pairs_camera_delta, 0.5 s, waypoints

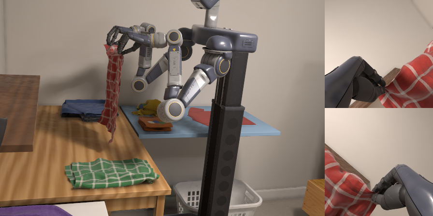R -251 -315 1788, -60 77 -21, -52 -58 -64, 0, tips 16 37 125, 22 50 126, 4 50 125, -13 47 122, -28 49 110. L -177 -243 1553, -74 63 24, 67 73 15, 0, tips 13 -38 125, 21 -49 125, 2 -46 125, -12 -47 122, -27 -49 109. Base. Camera 1493, 9 -96 -27

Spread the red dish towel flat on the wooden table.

R: position x=+9 y=-10 z=+0 rotation rx=-1.0 ry=-1.3 rz=+0.7 thumb thumb_x=+4 thumb_y=+35 thumb_z=-18 index index_x=-3 index_y=-20 index_z=-9 middle middle_x=+1 middle_y=-9 middle_z=-5 ring ring_x=+0 ring_y=+1 ring_z=+0 little little_x=+0 little_y=+0 little_z=+0 | L: position x=+9 y=-9 z=+0 rotation rx=-0.2 ry=+0.2 rz=+1.1 grip=+1 thumb thumb_x=+6 thumb_y=-35 thumb_z=-17 index index_x=-2 index_y=+20 index_z=-10 middle middle_x=+2 middle_y=+8 middle_z=-4 ring ring_x=+0 ring_y=-1 ring_z=+0 little little_x=+0 little_y=-1 little_z=+0 | base forward=+0 left=+0 turn_left=+0.0
